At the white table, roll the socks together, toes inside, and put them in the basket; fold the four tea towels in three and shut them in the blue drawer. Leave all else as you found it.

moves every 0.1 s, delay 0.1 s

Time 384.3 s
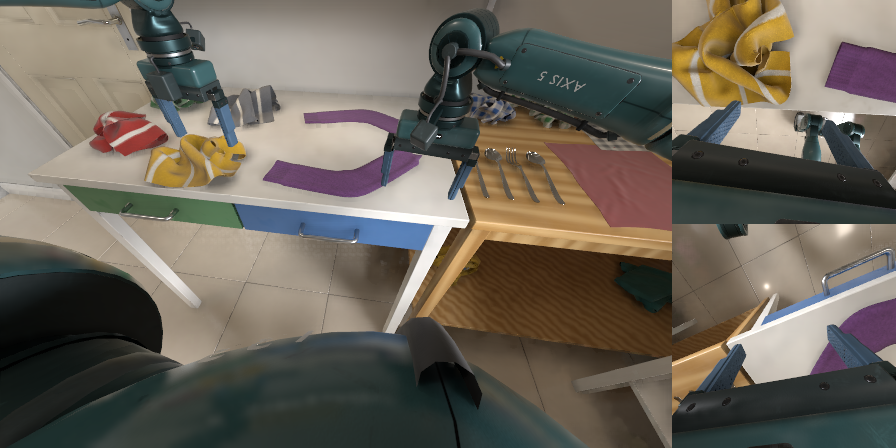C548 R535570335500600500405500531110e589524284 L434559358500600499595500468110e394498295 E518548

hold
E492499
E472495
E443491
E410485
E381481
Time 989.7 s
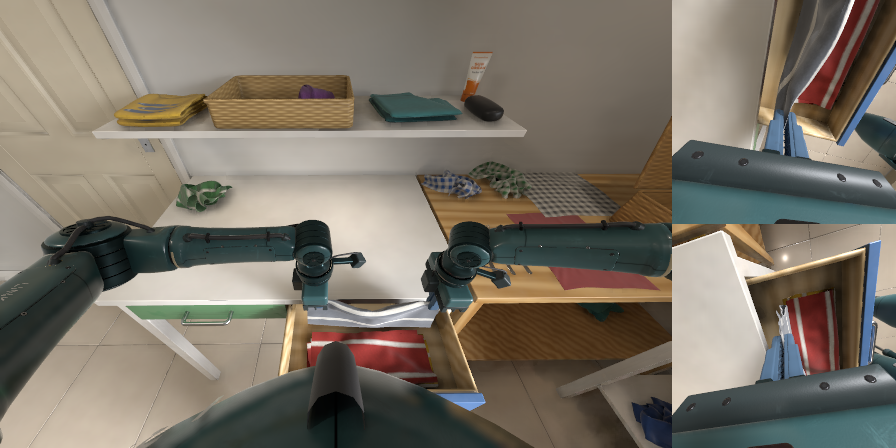C543 R552627317500600505501505400004e615544283 L488627317500600505501505400004e415563301 E500543

hold
hold
hold
hold
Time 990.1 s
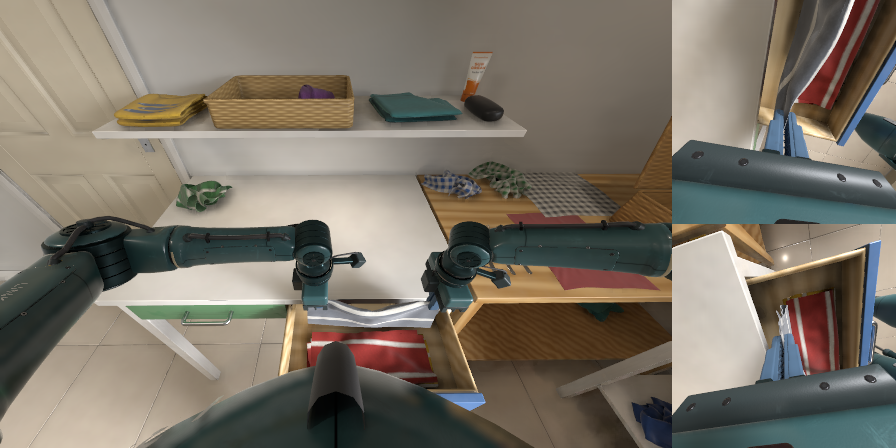C543 R552627318500600505501505400004e615544283 L488627317500600505501505400004e415563301 E500543

hold
R500502501 L500502501
R501504502501500500500 L499504502502500500500
R501508505503500500500 L499509505503500500500
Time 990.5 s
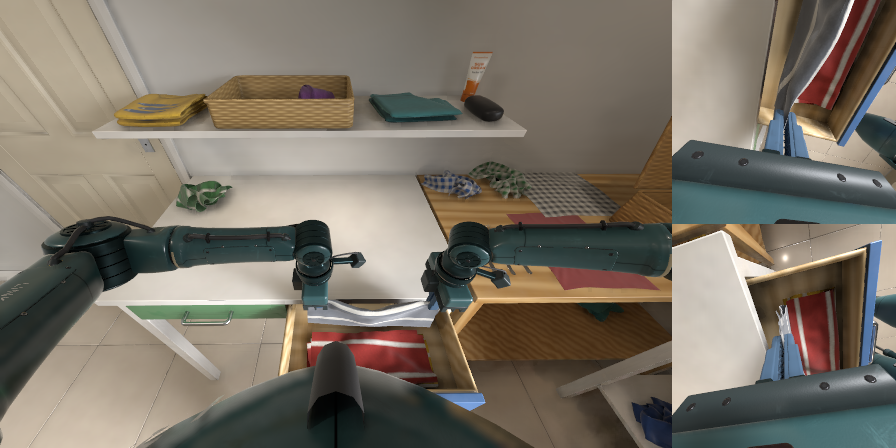C543 R553628318500600505501505400004e614544283 L488628318500600505501505400004e415563301 E500543

R501511508505500500500 L498512507505500500500
R501514509506500500500 L498515508505500500500
R501514507506501500500 L498516506506500500500
R501514501505501500500 L499516501505500500500
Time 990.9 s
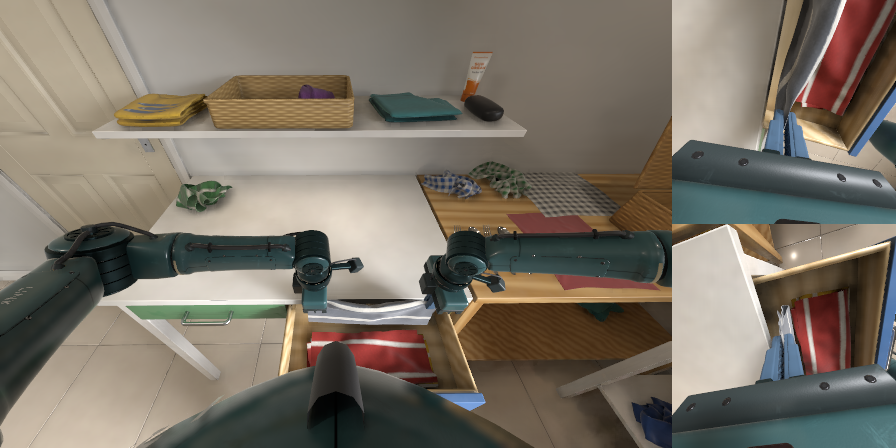C543 R553632321500599512501512401004e614546283 L488633320500599512501512401004e414565300 E500543

R501515495505500500500 L500515495505500500500
R501516492505500500500 L500515492505500500500
R500515491505500500500 L500515492504500500500
R500513490 L500514490503500500500
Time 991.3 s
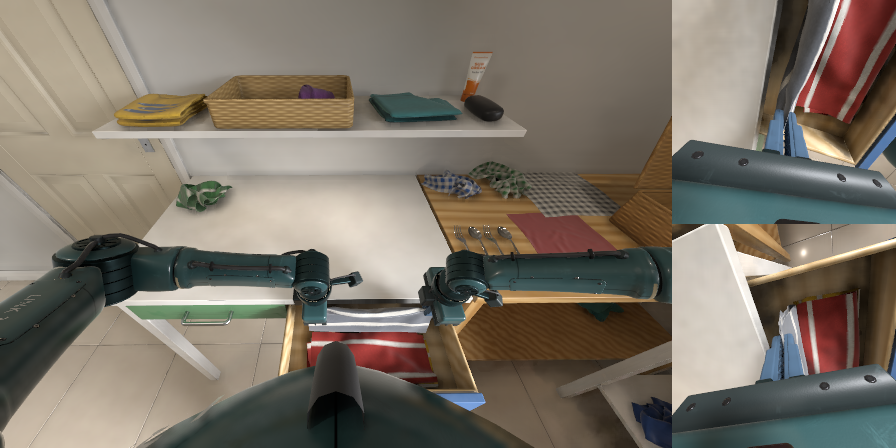C543 R553639319500598519501519402004e614550282 L488640318500598519501519402004e414569299 E500543

R500512488502500500500e500503499 L500512488502500500500
R500512486502500500500e500505498 L500511487502500500500
R500511487 L500512486502500500500
R501512487502500500500 L500512486
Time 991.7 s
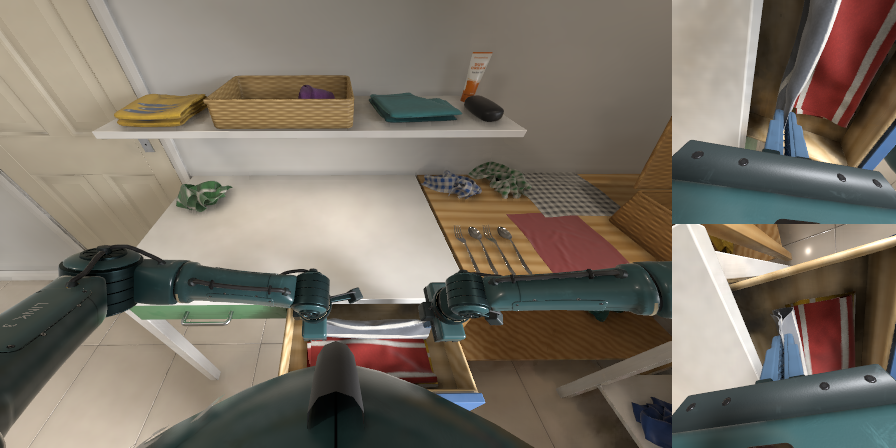C543 R553644314500597523501523403004e615552281 L488645314500597523501523403004e414572297 E500543

R500512486 L500512487502500500500
R500512486502500500500 L500512487
R500511487 L500511487502500500500
R500511486501500500500 L500512486
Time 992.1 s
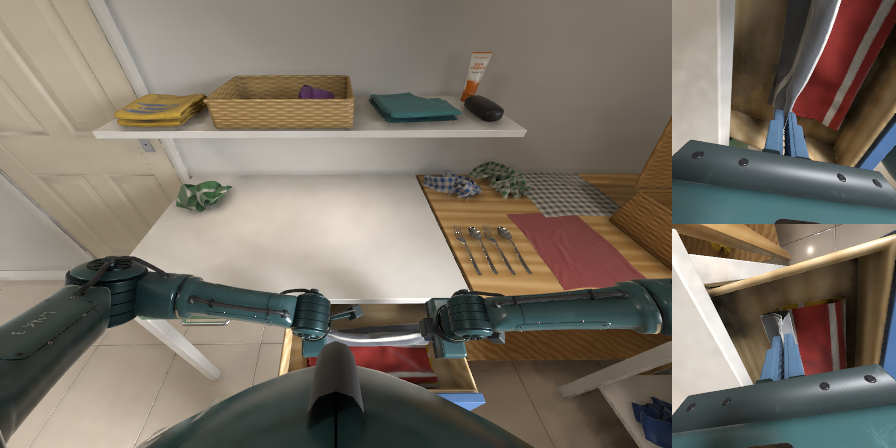C543 R553649308500597525500525403004e615556279 L488650308500597525501525403004e415576295 E500543

R500511486 L500511486e503505498
R500510485 L500511485e503505498
R500510485 L500510486
R501510485 L500511485
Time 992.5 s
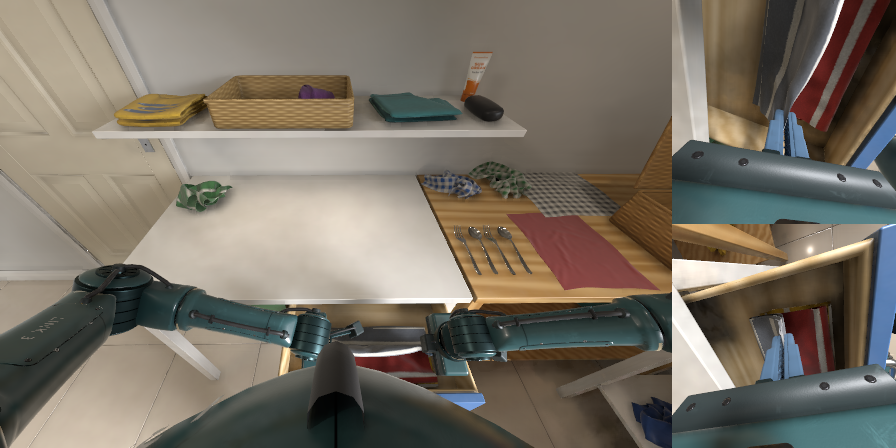C543 R553654302500597525501525403004e616559277 L488654302500597526501526403004e415579294 E500543

R501511485 L500510485
R500510486 L500510485
R500509487 L500509487
R500507490 L500507490
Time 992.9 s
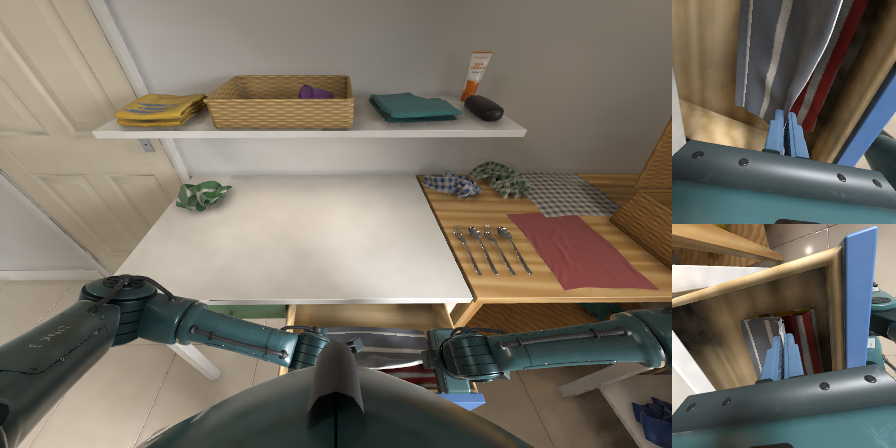C543 R553658296500597526500526403004e616562275 L488659296500597526501526403004e416583291 E500543

R500504494 L500504494
R500502497 L500502497
hold
hold
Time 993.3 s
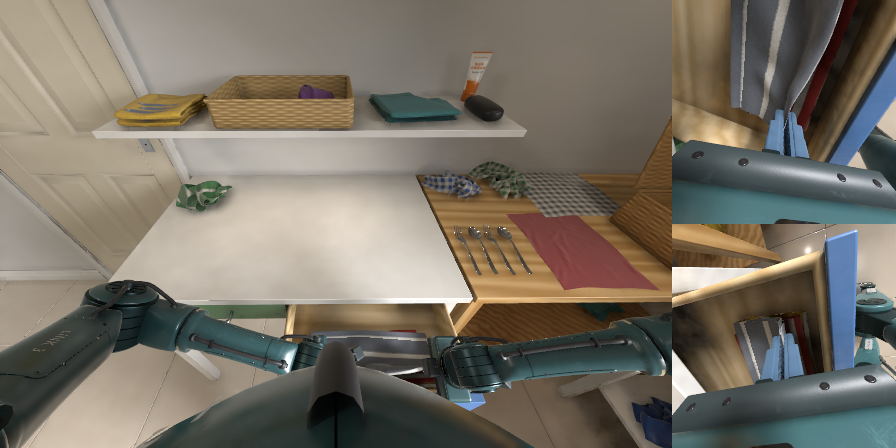C543 R553659294500597525500525403004e616564274 L488660293500597526501526403004e416584290 E500543

R500500500500500499520 L500500500500500501520
hold
hold
hold
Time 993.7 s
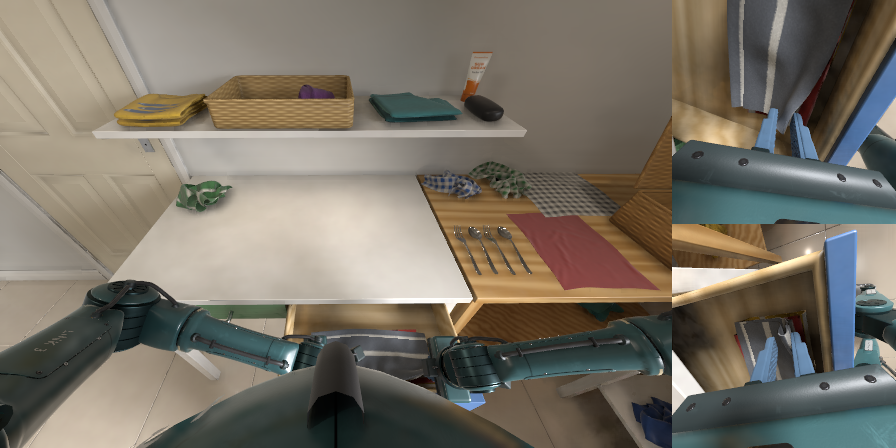C543 R553659294501597525501525403023e615564274 L488660293499597526501526403023e417584290 E500543

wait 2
R500498499 L500498499499500500500
R500495497498499501500 L500495497498500499500
R500490494496499501500 L500490494496500499500
R500485492495500501500 L500485492495501500500
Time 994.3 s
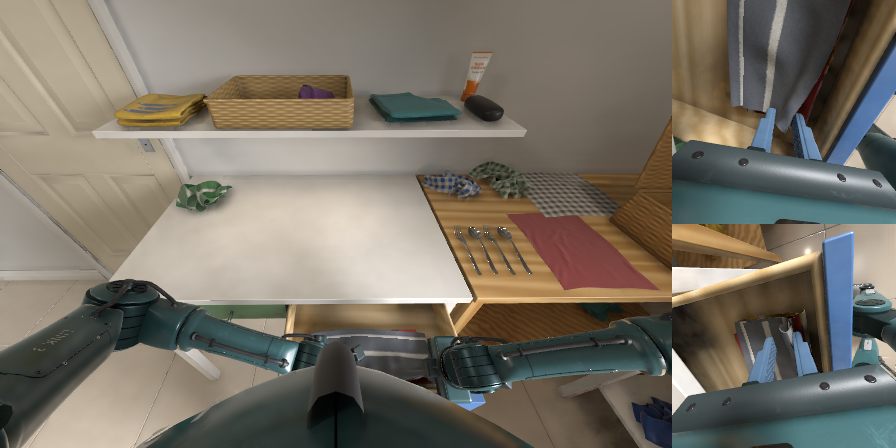C543 R553659293500597525501525403024e616563274 L488659293500597524501524403024e416584290 E500543

R500482495495500500500e504487501 L500482495495501500500
R500480500495500500500e503485503 L500480500495500500500
R500480503495500500500e503486502 L500480503495499500500
R500479504495500500500e503486501 L500479504495500500500
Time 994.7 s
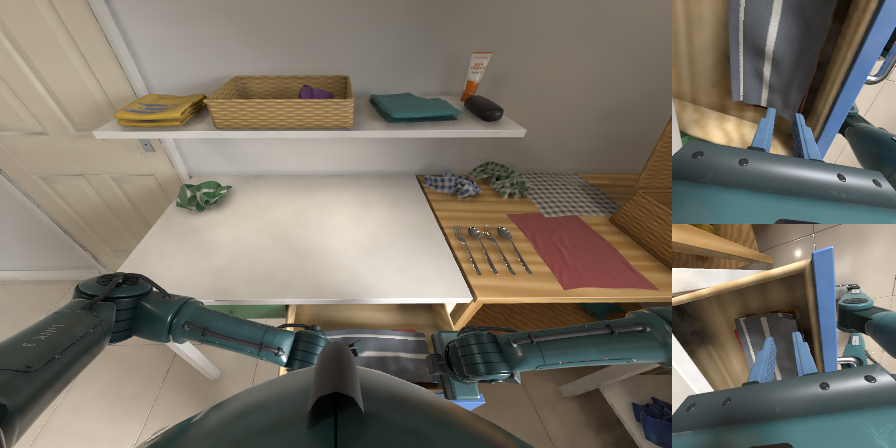C543 R553651292499598518501518402024e618558274 L488652291500598517501517402024e415581292 E500543

R499479505e503487501 L500479505
R500480507498500500500 L500480507498500500500
R500481508 L500481508
R500480509499500500500 L500480509499500500500
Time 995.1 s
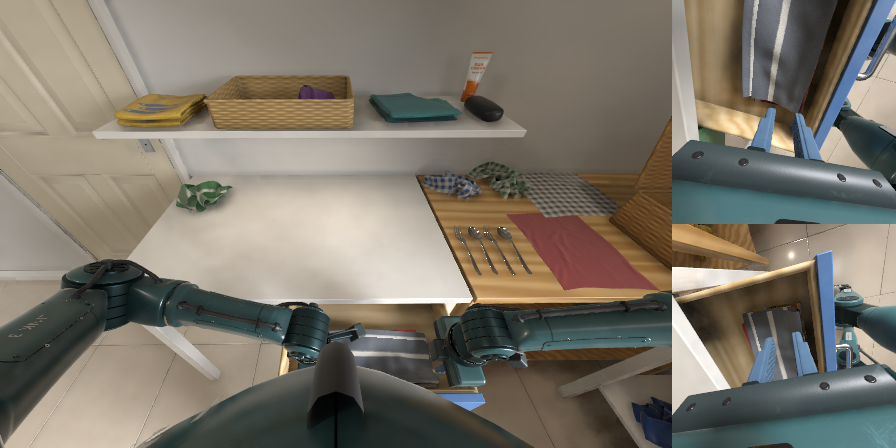C543 R554643294499599513501513401024e619553274 L488644293500599513501513401024e413576294 E500543

R500480509 L500480509
R500481509 L500480509
R500482509499500500500 L500482508499500500500
R500483508 L500483508
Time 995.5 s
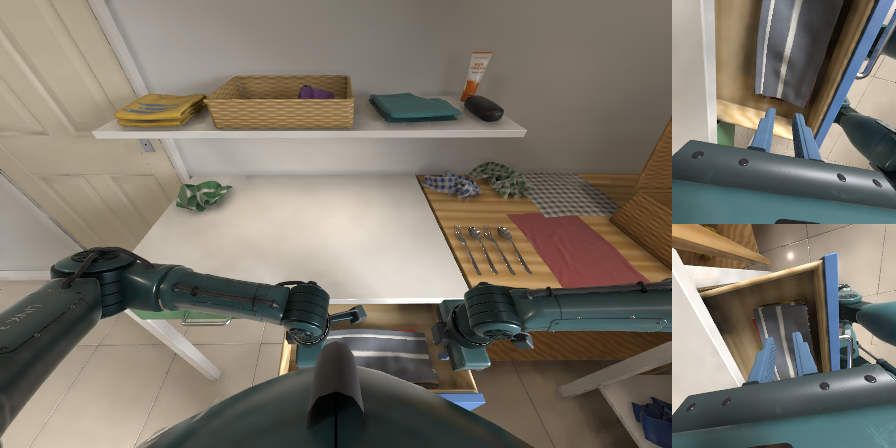C543 R553634297499599512501512401024e620549274 L488635297500599512501512401024e412572296 E500543

R500487506 L500487505
R500492504 L500492503
R500497502 L500497502
L500499501
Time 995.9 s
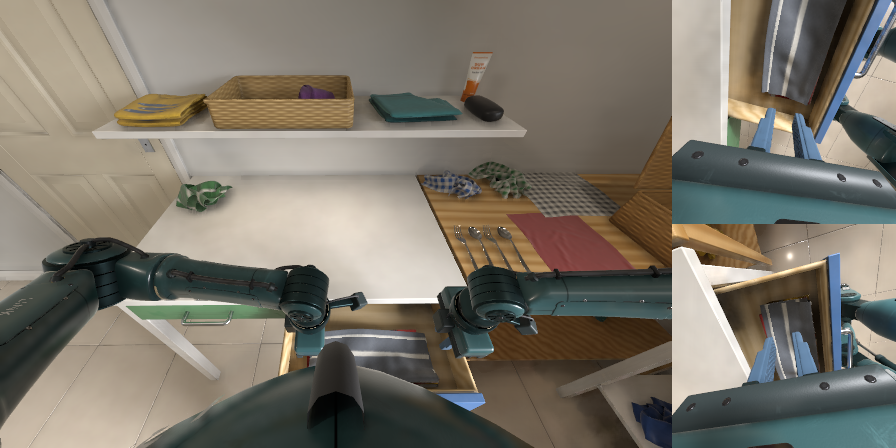C543 R553629300499599511502511401024e621546274 L488630299500599511501511401024e412569298 E500543

hold
hold
hold
B501502500
B502504500
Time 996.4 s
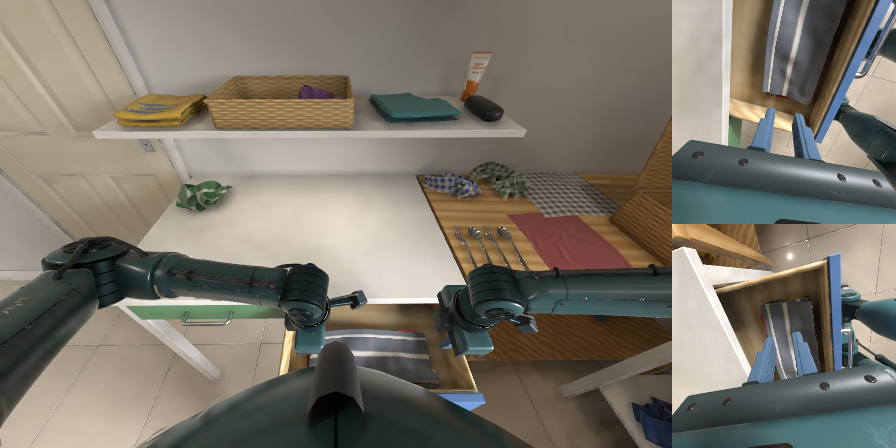C543 R553629300499599511502511401024e621546274 L488629300500599511501511401024e412569298 E500543

B502506500
B502508500
B503509500
B504509500
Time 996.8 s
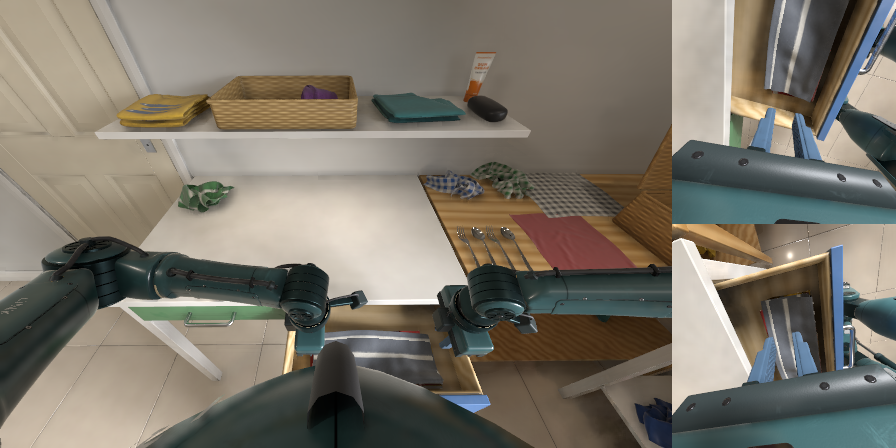C543 R553629300499599511502511401024e621546274 L488629300500599511501511401024e412569298 E500543

R500500500 B504509500
B503509500
B503508500
B502506500
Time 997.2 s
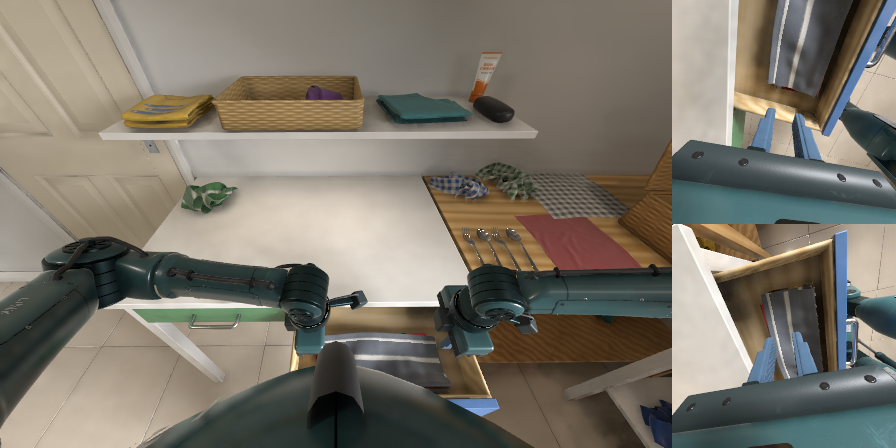C543 R553629300499599511502511401024e621546274 L488629299500599511501511401024e413569298 E500543

B501504500
hold
hold
hold
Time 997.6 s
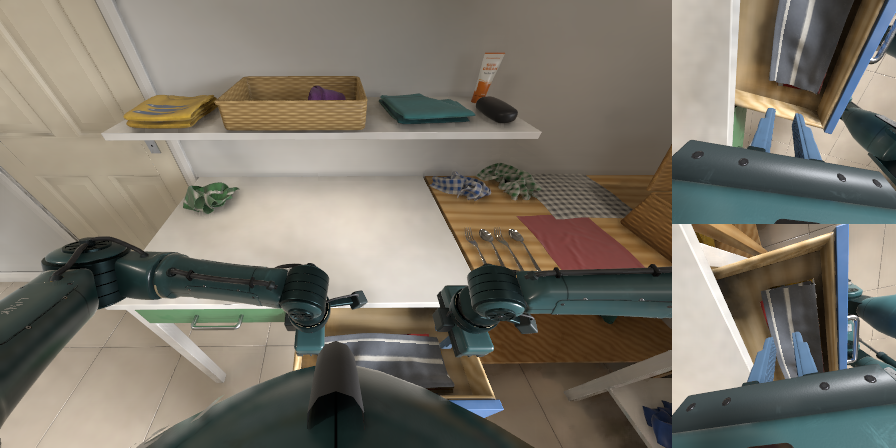C543 R553629300499599511502511401024e621546274 L488629300500599511501511401024e412569298 E500543

B501501500
hold
B501502500
hold
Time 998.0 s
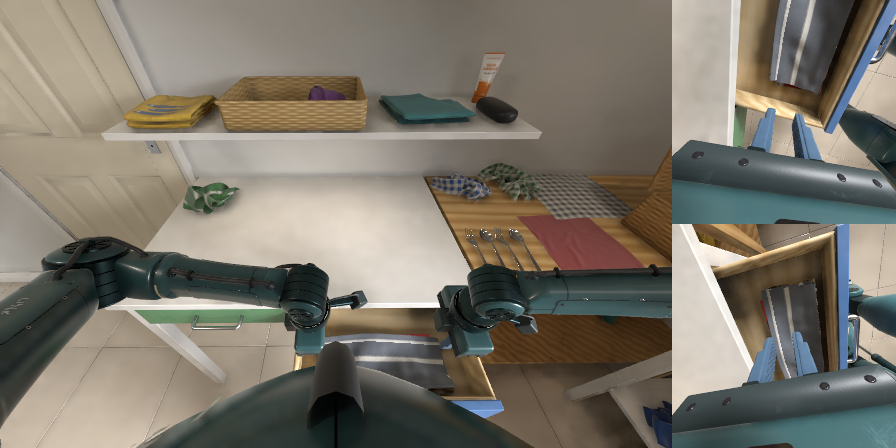C543 R553629300499599511502511401024e621546274 L488629299500599511501511401024e412569298 E500543

B501502500
B501503500
B501503500
B501503500
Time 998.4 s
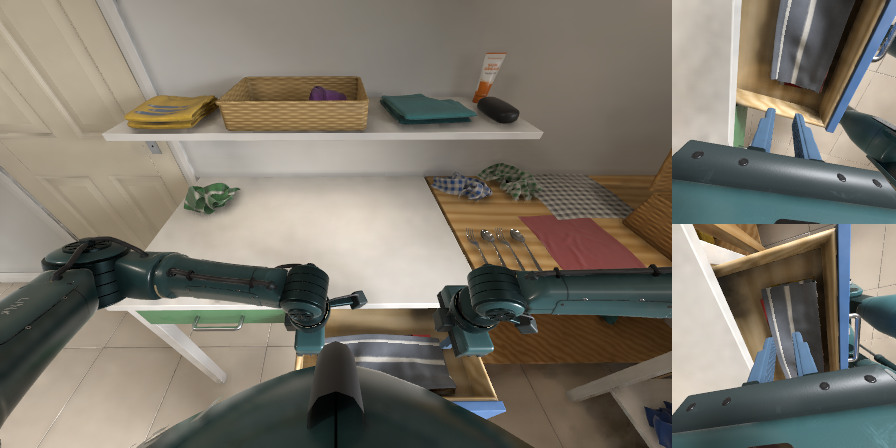C543 R553629300499599511502511401024e621546274 L488629299500599511501511401024e412569298 E500543

B501503500
B501504500
B502504500
B502504500
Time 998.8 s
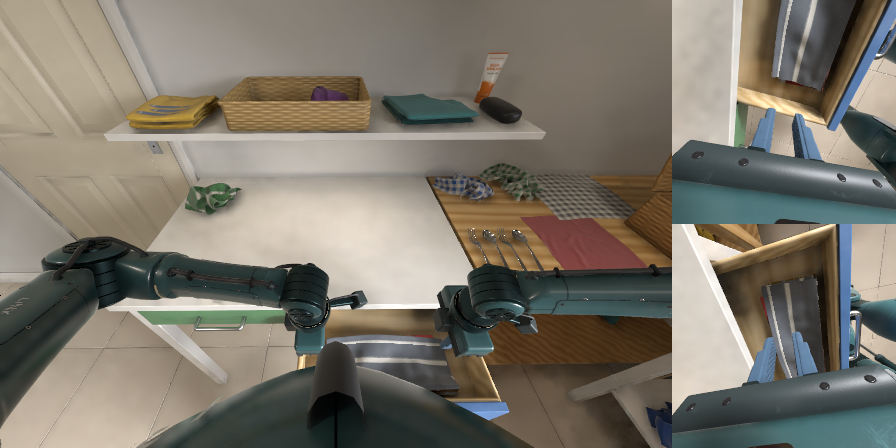C543 R553629300499599511502511401024e621546274 L488629300500599511501511401024e412569298 E500543

B502504500
B501505500
B501505500
B502505500
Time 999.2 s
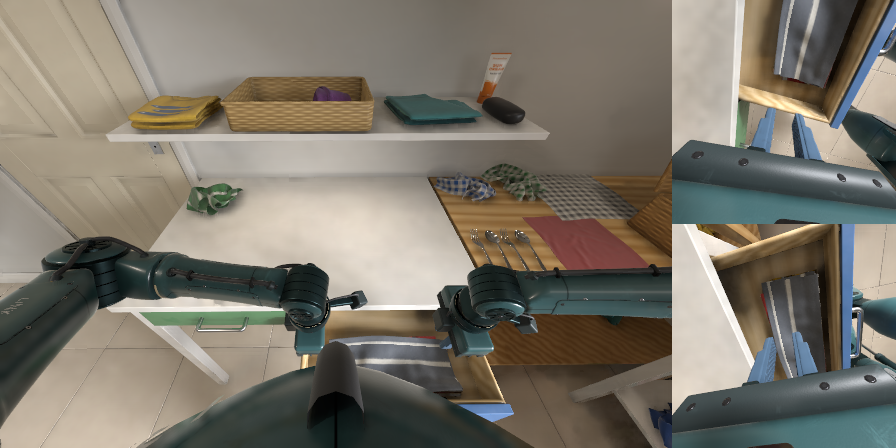C543 R553629300499599511502511401024e621546274 L488629300500599511501511401024e412569298 E500543

B502505500
B502505500
B502505500
B502505500
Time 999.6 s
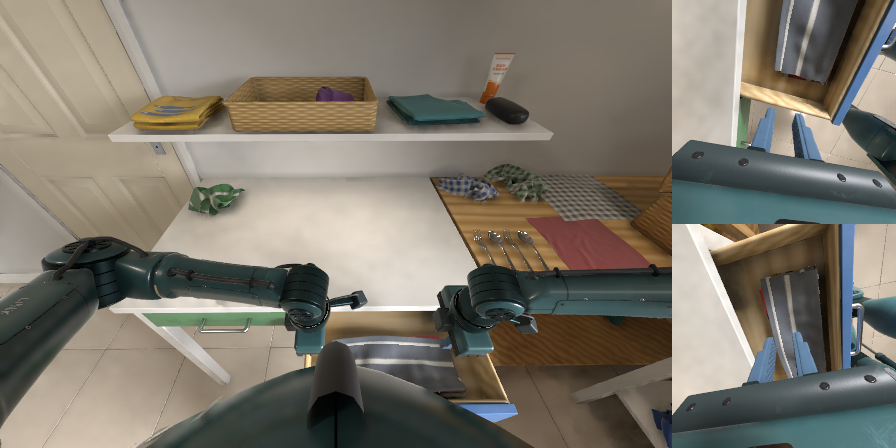C543 R553629300499599511502511401024e621546274 L488629300500599511501511401024e412569298 E500543

B502506500
B502506500
B502505500
B502505500
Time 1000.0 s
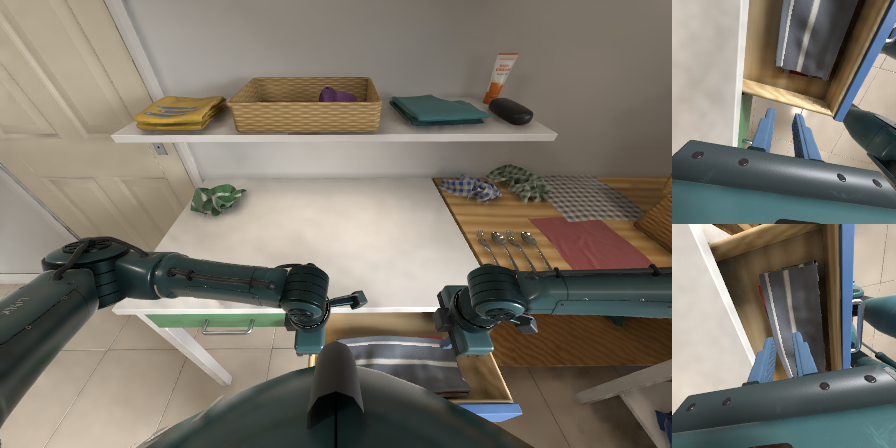C543 R553629300499599511502511401024e621546274 L488629300500599511501511401024e412569298 E500543

B502505500
B502505500
B502505500
B502505500
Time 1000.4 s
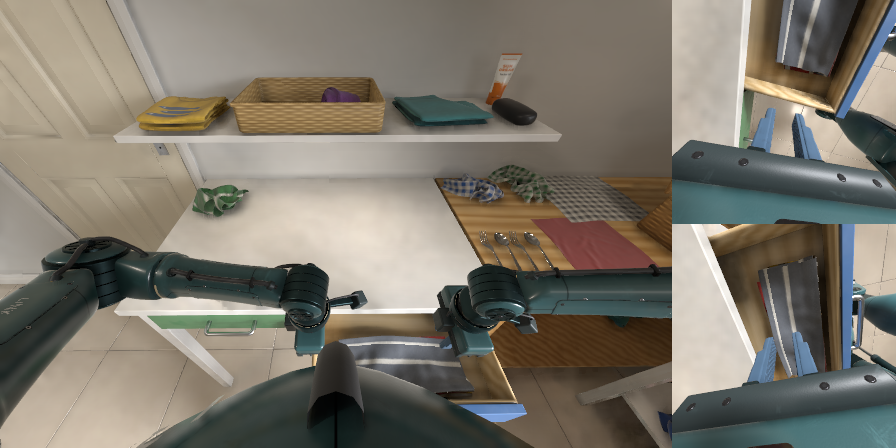C543 R553629300499599511502511401024e621546274 L488629300500599511501511401024e412569298 E500543

B502505500
B501504500
B501504500
B501504500
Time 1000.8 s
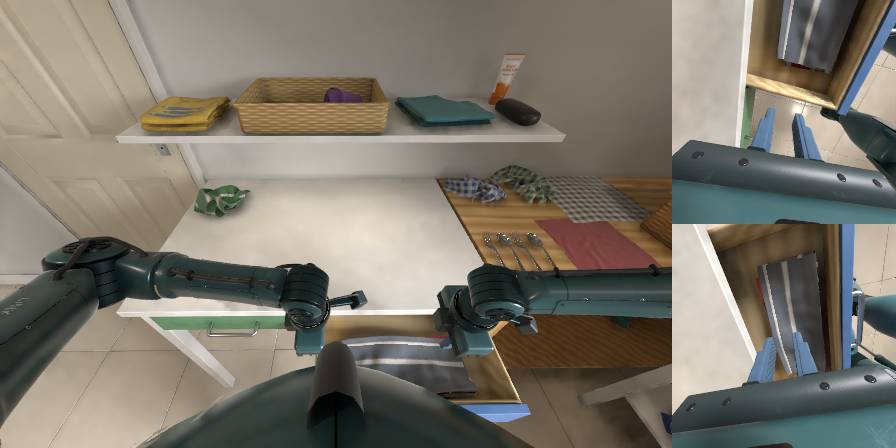C543 R553629300499599511502511401024e621546274 L488629299500599511501511401024e412569298 E500543

B502504500
B502504500
B501504500
B501503500
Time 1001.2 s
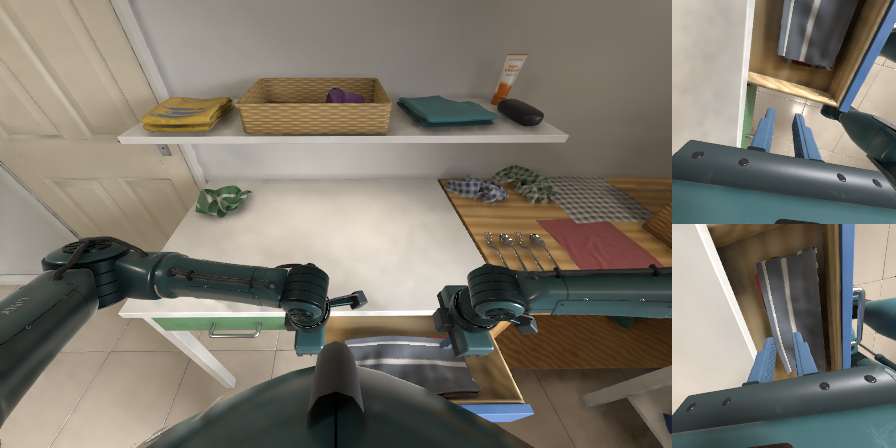C543 R553629300499599511502511401024e621546274 L488629299500599511501511401024e412569298 E500543

B501502500
B501502500
B501502500
B501502500
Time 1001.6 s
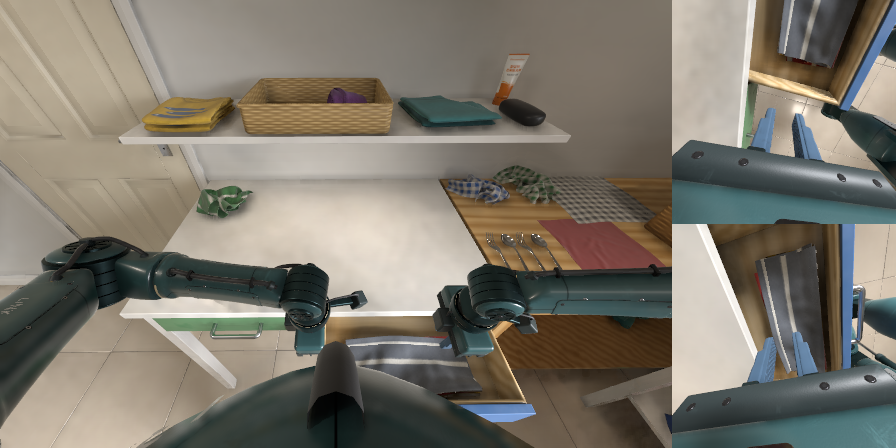C543 R553629300499599511502511401024e621546274 L488629299500599511501511401024e412569298 E500543

hold
B500501500
hold
hold
B500501500
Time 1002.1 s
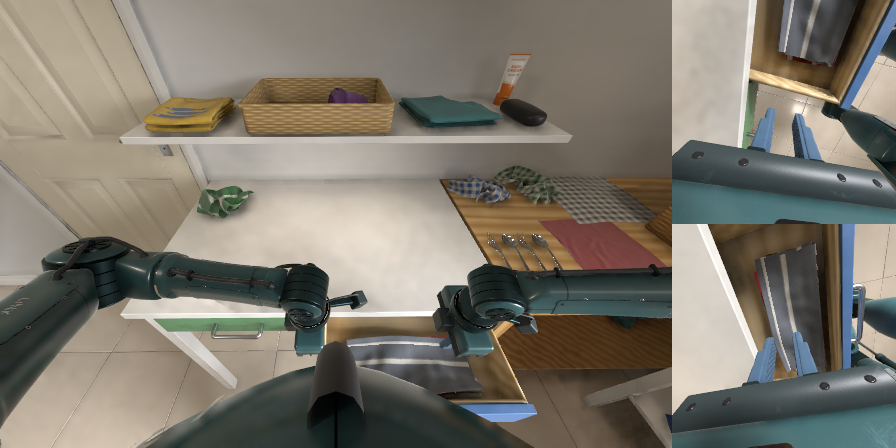C543 R553629300499599511502511401024e621546274 L488629300500599511501511401024e412569298 E500543

B501502500
B501503500
B502505500
B502506500
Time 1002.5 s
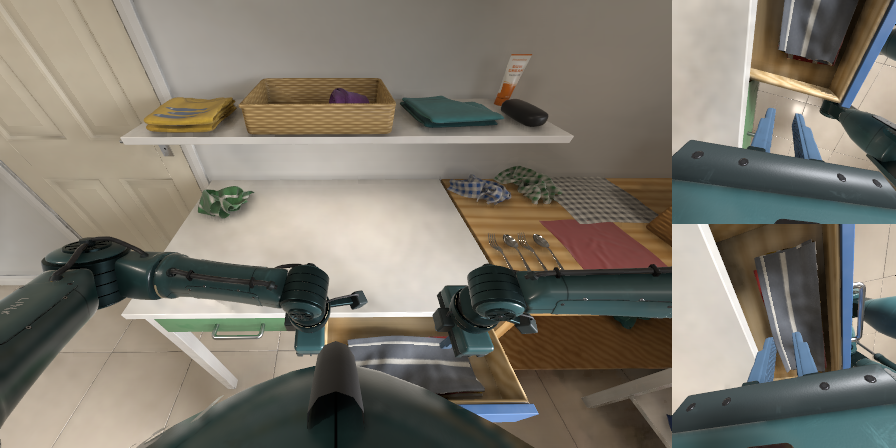C543 R553629300499599511502511401024e621546274 L488629300500599511501511401024e412569298 E500543

B503507500
B503508500
B503509500
B503510500
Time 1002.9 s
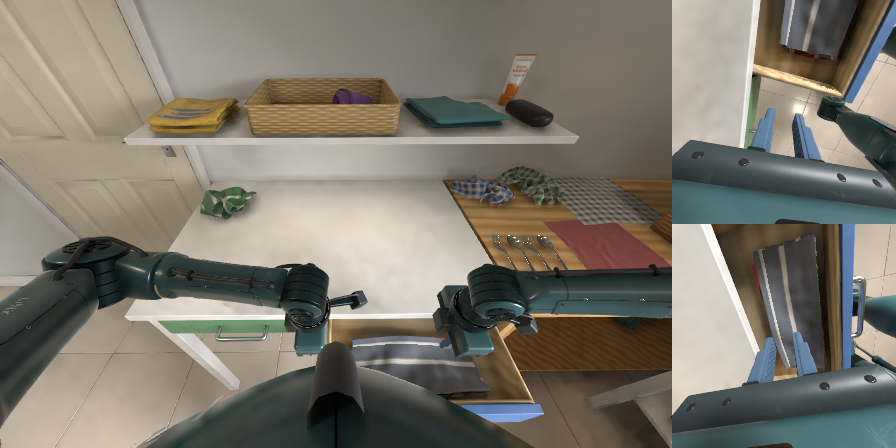C543 R553629300499599511502511401024e621546274 L488629300500599511501511401024e412569298 E500543

B504510500
B504510500
B504510500
B503510500
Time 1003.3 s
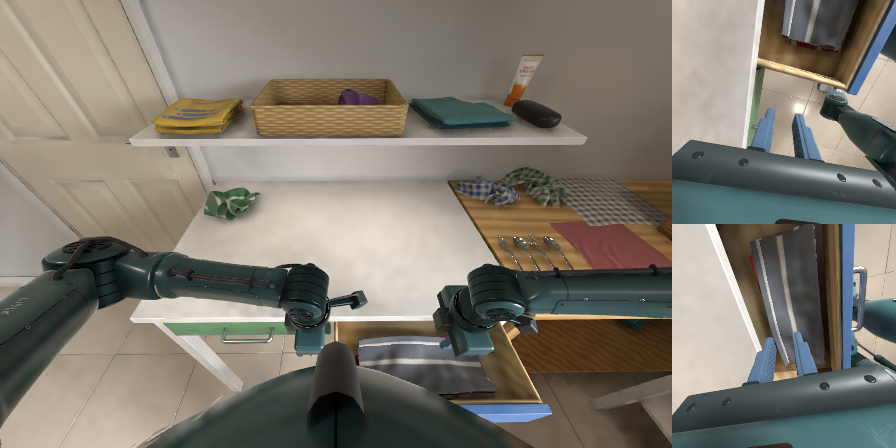C543 R553629300499599511502511401024e621546273 L488629299500599511501511401024e413569298 E500543

B503509500
B503508500
B503507500
B503506500
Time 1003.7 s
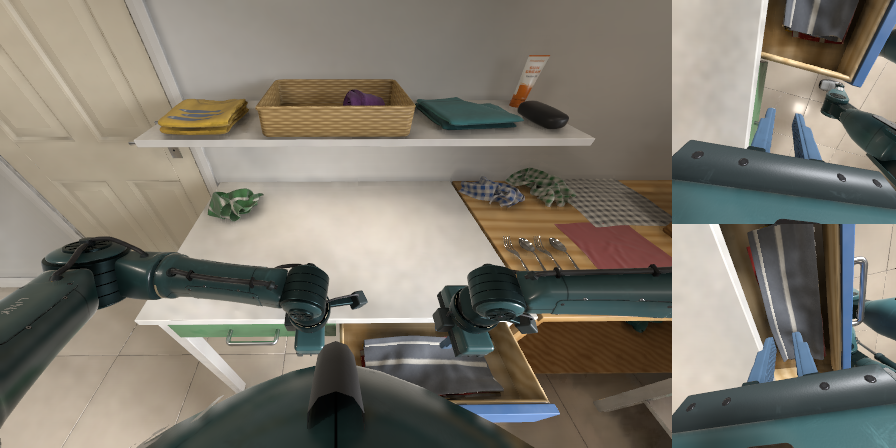C543 R553629300499599511502511401024e621546274 L488629300500599511501511401024e412569298 E500543

B502505500
B501504500
hold
B501502500
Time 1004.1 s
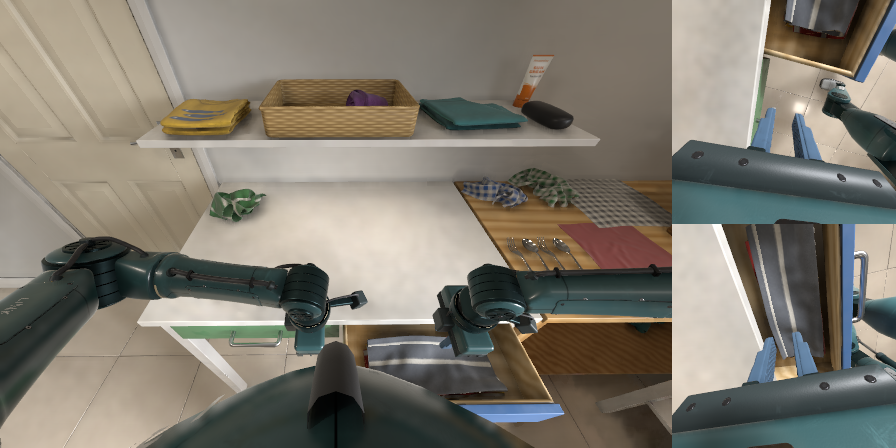C543 R553629300499599511502511401024e621546274 L488629299500599511501511401024e412569298 E500543

B502504500
B503507500
B503508500
hold
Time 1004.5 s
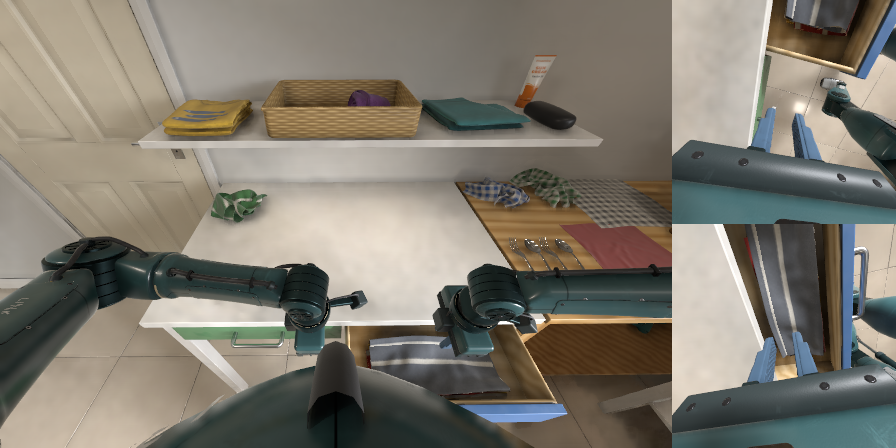C543 R553629300499599511502511401024e621546274 L488629300500599511501511401024e412569298 E500543

hold
B500501500
hold
B501503500
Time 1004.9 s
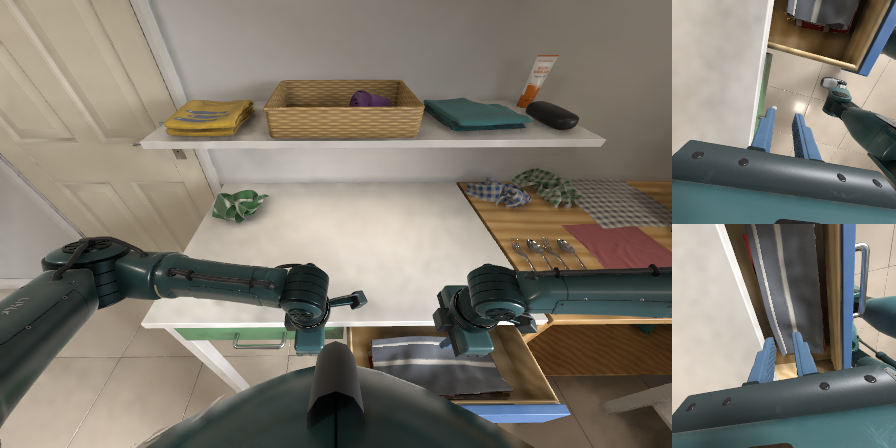C543 R553629300499599511502511401024e620546274 L487629300500599511501511401024e412569298 E500543

B502504500
B502505500
B502505500
B502505500
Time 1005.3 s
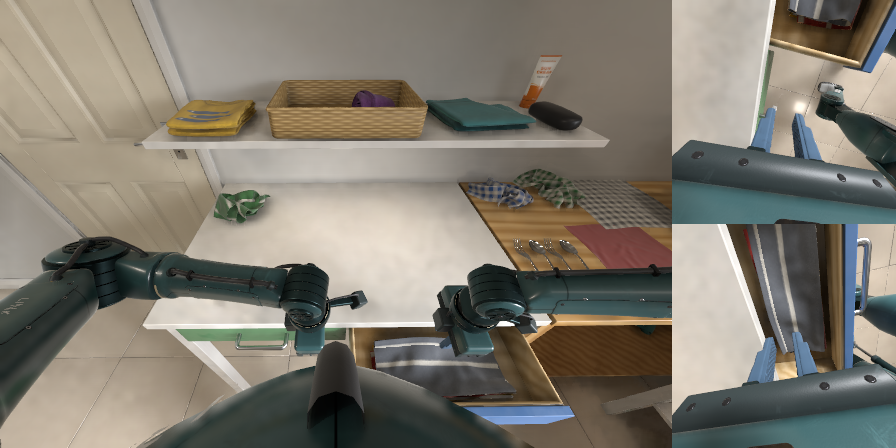C543 R553629300499599511502511401024e621546274 L488629299500599511501511401024e412569298 E500543

B502506500
B502507500
B503508500
B503508500
